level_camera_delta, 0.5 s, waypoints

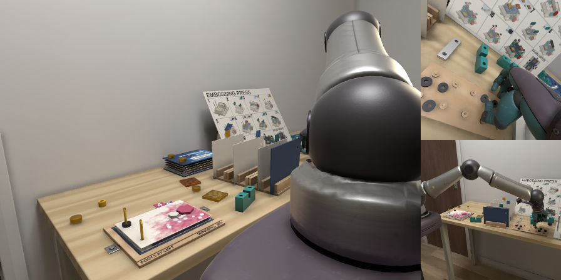R 349 266 930, 0 100 0, -60 0 80, 12, tips 17 28 106, 18 67 108, 6 43 74, -10 40 66, -21 39 59. Base. Camera 298, -1 21 98, 100 3 0

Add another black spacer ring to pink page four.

R498522500500500500499t500500500i500500501m500500499r500500499l499500499 B500499500
